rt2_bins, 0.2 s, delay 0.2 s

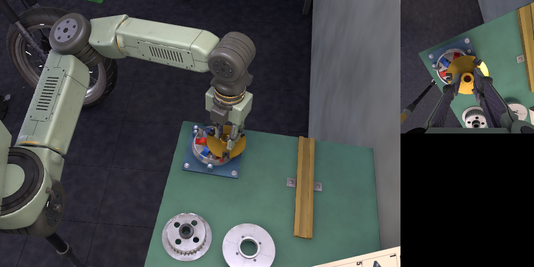R 647 129 961, 0 0 -100, 73 -68 0, 26. Base. Camera 509 -369 1694, 9 57 -82, 99 -17 -1

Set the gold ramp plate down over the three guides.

0 123 133 125 128 129 123 211 128 128 128
